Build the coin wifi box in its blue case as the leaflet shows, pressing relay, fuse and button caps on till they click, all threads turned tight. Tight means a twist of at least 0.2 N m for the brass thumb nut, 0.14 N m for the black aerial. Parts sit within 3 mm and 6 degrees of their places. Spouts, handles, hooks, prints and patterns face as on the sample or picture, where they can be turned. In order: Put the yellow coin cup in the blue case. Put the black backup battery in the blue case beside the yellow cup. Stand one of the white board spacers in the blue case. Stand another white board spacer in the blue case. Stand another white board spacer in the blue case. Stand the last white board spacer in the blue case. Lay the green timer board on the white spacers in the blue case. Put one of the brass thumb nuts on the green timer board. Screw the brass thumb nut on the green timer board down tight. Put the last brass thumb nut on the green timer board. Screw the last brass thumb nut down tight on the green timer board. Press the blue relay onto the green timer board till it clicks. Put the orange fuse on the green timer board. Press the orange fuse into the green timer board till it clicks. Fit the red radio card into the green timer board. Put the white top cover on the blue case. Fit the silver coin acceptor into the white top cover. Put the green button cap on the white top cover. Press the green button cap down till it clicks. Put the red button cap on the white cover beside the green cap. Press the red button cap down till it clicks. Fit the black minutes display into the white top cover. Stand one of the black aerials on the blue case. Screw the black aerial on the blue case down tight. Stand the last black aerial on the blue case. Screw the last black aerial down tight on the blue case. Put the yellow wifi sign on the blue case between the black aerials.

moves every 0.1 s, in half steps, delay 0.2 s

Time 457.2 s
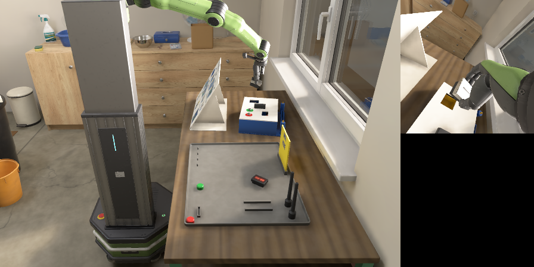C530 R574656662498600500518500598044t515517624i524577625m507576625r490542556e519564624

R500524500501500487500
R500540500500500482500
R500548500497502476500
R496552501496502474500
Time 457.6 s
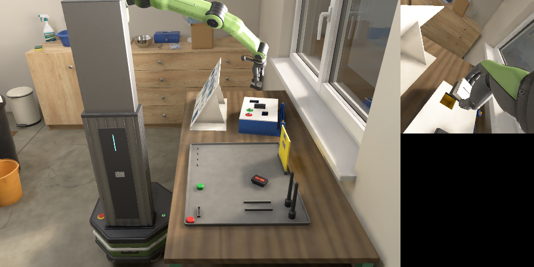C530 R575659662504600501518499598044t515517624i524577625m507576625r490542556e518565623

R492552502496500474500
R490546502495500477500
R490538502494500481500
R490530502494502485500
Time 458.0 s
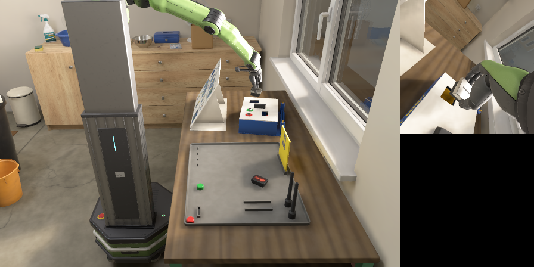C530 R574670662522597498518498598044t515517624i524577625m507576625r490542556e515571619

R492522502495502489500
R494512501497500495500
hold
hold
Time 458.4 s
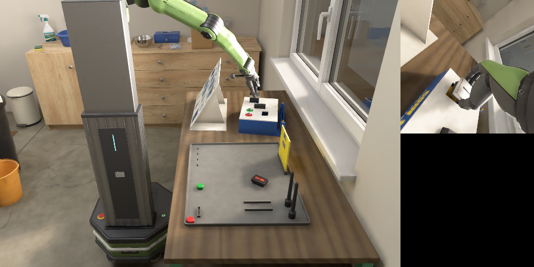C530 R573676663532595493519501598044t515517624i524577625m507576625r490542556e513576618

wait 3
R500498502
hold
R500498502500500500500m499489498r500501500
hold
R500500500
hold
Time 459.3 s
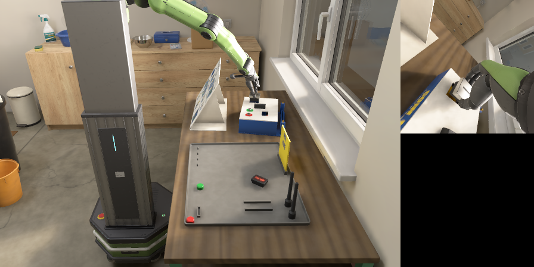C530 R573676663532595493519501598044t515517624i524577625m506576625r490543556e513577617

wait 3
R499500502497500497500
R499502502492500494500
R497502503489500490500
R497502503489498488500
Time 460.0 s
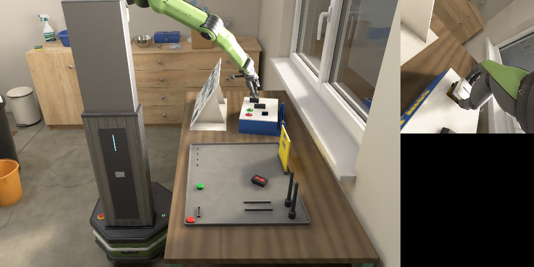C530 R573676663533594493519501598044t515517624i523577625m506576626r490543556e512577617

R497502503489498490500
R496502501492500492500
R498506500494500493500
R498508500499500496500
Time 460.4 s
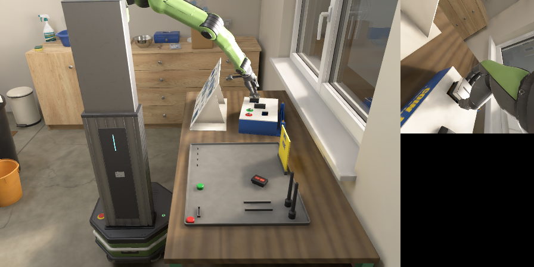C530 R573677663540591486518507598044t515517624i523577625m506576626r490543556e513576617

R498506500
R499502502
hold
hold
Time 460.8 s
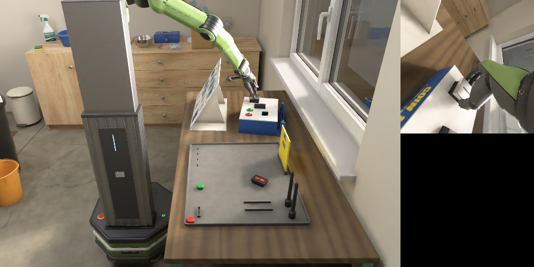C530 R573678663543589485519508598044t515517624i523577625m506576626r490543556e512578617

R499498502500500500500
R497498503
hold
hold
R500502500505500505500
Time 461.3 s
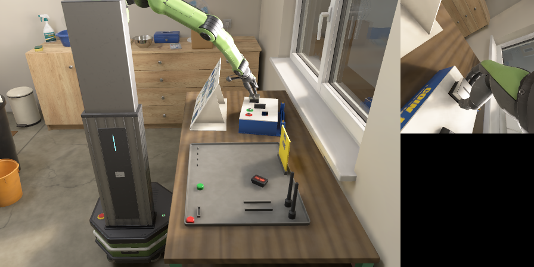C530 R572678663543589485519508598044t515517624i523577625m506576626r490543556e512578617

R501502498511500510500
R503504495513500511500
R505504495512500509500
R503504497510500506500
